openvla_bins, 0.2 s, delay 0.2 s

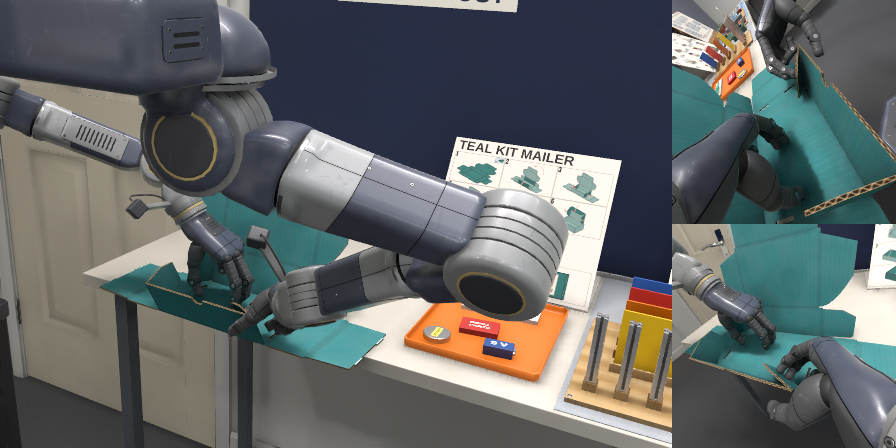R -137 146 1063, -71 50 49, 39 -29 87, 36, tips 15 21 124, 23 73 125, 6 73 125, -10 41 66, -21 40 59. L -203 120 1210, -3 93 37, -91 -17 37, 59, tips 15 -10 124, 24 -83 125, 6 -84 125, -10 -40 66, -21 -39 60. Base. Camera 1344, 5 -94 -33

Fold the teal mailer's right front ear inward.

154 130 123 128 120 125 108 128 128 128 128 129 128 128 128 128 128 128 128 128 128 128 128 128 128 128 128 128 182 128 128 128 128 128 128 128 128 128 128 128 128 128 128 128 128 128 128
